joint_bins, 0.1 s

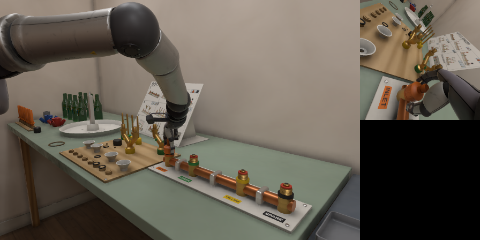R joints 119 74 31 99 124 27 134, 472 -296 61, 1 0 -100, 75 67 1, 48, tips 9 9 104, 21 70 105, 5 69 105, -8 34 51. Torso joints 761. Base. Camera -184 -717 318, 85 49 -20, 50 -87 -1

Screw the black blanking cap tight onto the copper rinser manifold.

128 128 128 128 128 128 128 146 129 128 128 128 127 128 128 128 128 128 128 128 128 128 128 128
